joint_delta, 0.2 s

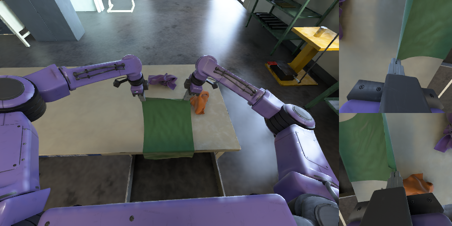R joints 75 35 108 82 -65 -101 -13, 588 -122 961, 7 26 -96, 100 -2 6, 2. L joints 107 24 63 77 -47 -82 -21, 594 113 962, 6 -5 -100, -100 2 -6, 2. Torso joints 770. Base. Head -3 54. Camera 123 -4 1476, 58 -3 -81, -5 -100 0

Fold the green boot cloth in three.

R498499500496495503497498 L494500504496493500500498 B500500500
